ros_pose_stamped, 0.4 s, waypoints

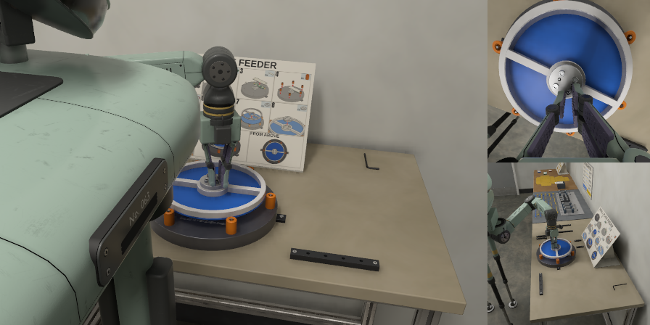R 605 -115 101, 0 0 -100, 44 -90 0, 11. Base. Camera -261 -306 589, 88 14 -45, 17 -98 4
pose: {position: {x: 0.6051, y: -0.1147, z: 0.1012}, orientation: {x: 0.975, y: 0.224, z: -0.001, w: 0.001}}
gripper: {position: 0.0108}
base: {forward: 0.0000, left: 0.0000, turn_left: 0.000}

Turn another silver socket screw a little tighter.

pose: {position: {x: 0.6051, y: -0.1147, z: 0.1012}, orientation: {x: 0.975, y: 0.223, z: -0.001, w: 0.001}}
gripper: {position: 0.0001}
base: {forward: 0.0001, left: 0.0000, turn_left: 0.000}
